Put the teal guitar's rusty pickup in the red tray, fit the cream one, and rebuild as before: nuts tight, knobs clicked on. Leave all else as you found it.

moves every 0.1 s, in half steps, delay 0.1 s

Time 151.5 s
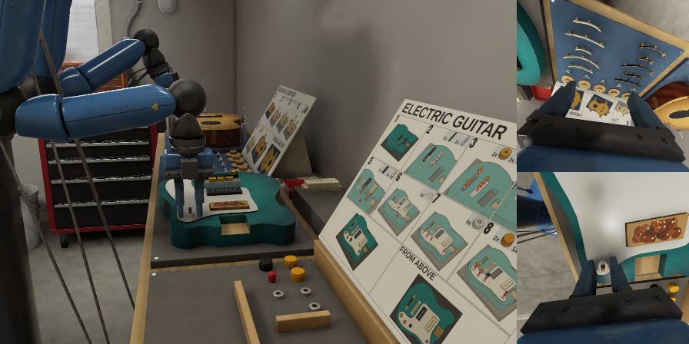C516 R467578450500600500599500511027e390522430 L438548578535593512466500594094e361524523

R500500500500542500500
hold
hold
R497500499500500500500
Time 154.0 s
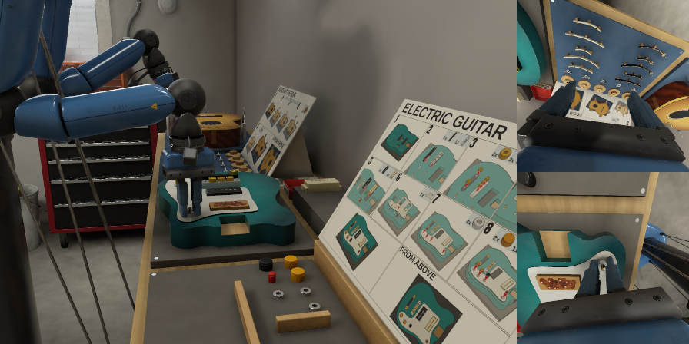C516 R467578450500600500413500451016e390522430 L438548578535593512466500594094e362524523

R498500501500384500500
R498500501500384500500
R498500501501410502500
R498498501501456502500
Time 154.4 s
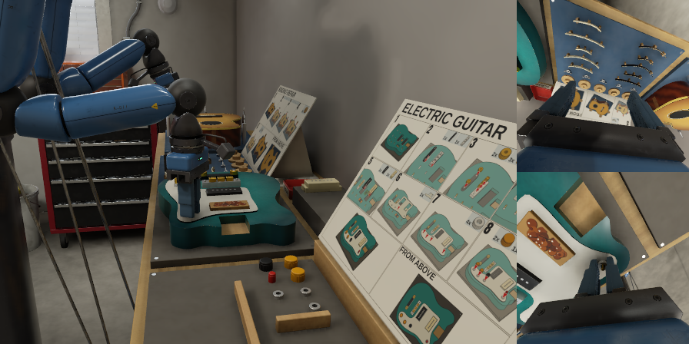C516 R467578450500600499484500401016e390522429 L438548578535593512466500594094e362524523

hold
hold
R498496501
R498494501
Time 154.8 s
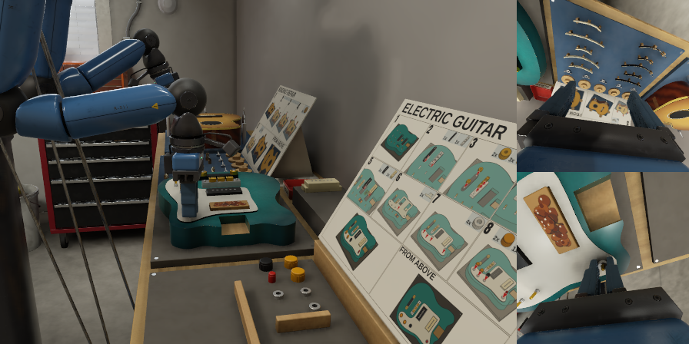C516 R467578450500600500504500400016e390522429 L438548578535593512466500594094e362524523

hold
hold
R498476501
R501456497500504500500
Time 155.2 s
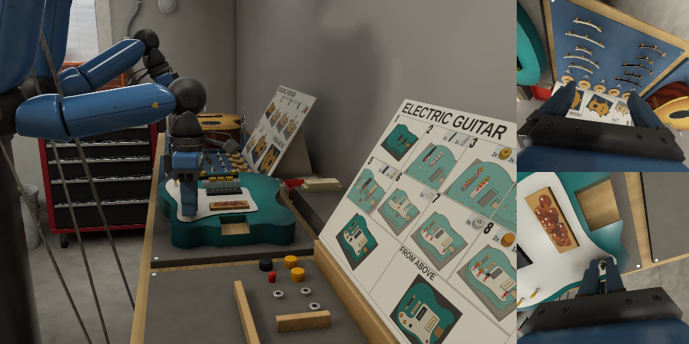C516 R467577450500600500503500400016e390522429 L438548578535593512466500594094e362524523

R513456483500524500500
R527468466500548500500
R537482452500574500500
R543492444498592501500
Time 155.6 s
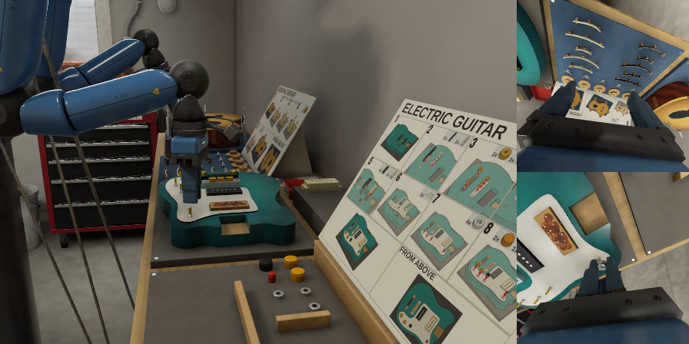C516 R470569447500600500485500401016e392523432 L438548578535593512466500594094e361523523

R551496435498600501500
R558498425498602501500
R560500420497602499500
R560500420497604499500
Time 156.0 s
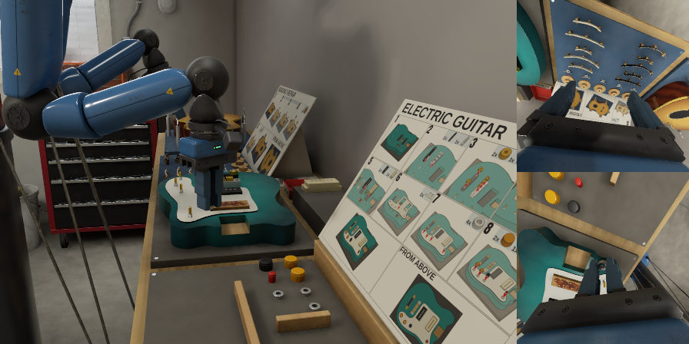C516 R481568432499600501422500437016e403526438 L438548578535593512466500594094e361523523

R561500422498604501500
R561500422498602501500
R560500420498602501500
R561500422499602498500
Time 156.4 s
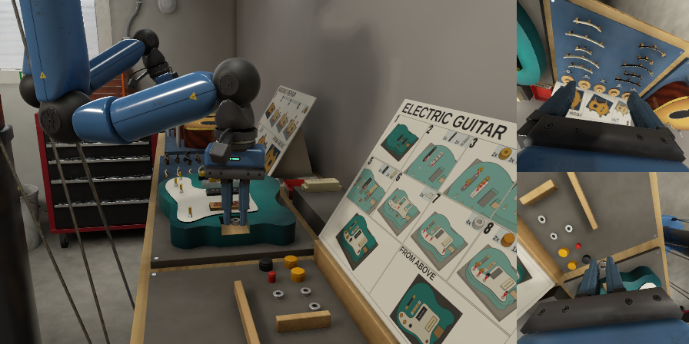C516 R494568415499600500401499511016e419527436 L438548578535593512466500594094e362523523

R555504430499602498500
R549510436498602501500
R544520442498602501500
R540532449498602501500
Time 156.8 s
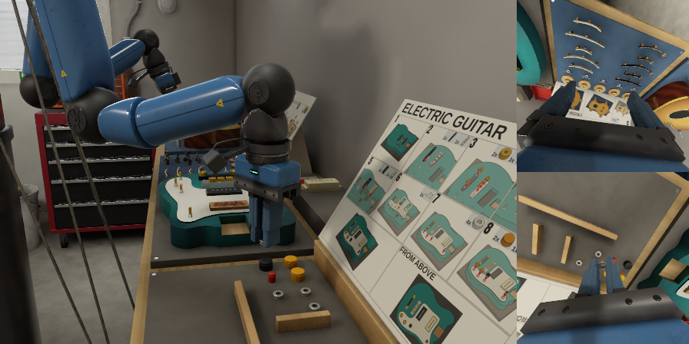C516 R506569399500600501438499578016e434525429 L438548578535593512466500594094e362523523

R528556464499602498500
R516576478499600498500
R506580492499588498500
R502568499499572498500
